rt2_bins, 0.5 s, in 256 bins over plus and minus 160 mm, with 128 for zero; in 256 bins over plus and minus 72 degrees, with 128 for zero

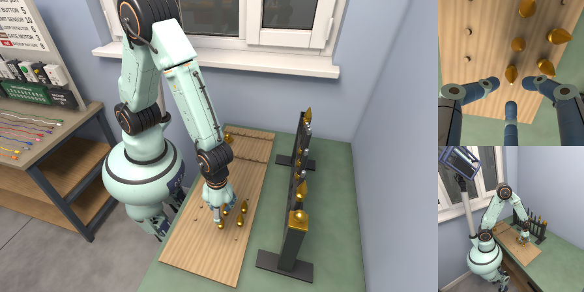R 319 -151 111, 0 1 -100, 95 -30 0, 36, tips 0 -26 146, 22 13 146, -22 13 146. Base. Camera 488 -555 787, -27 70 -67, 95 32 -5

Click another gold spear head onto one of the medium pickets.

0 129 128 102 128 128 128 190 128 128 128 128 128 128 128 128 128 128 128 128
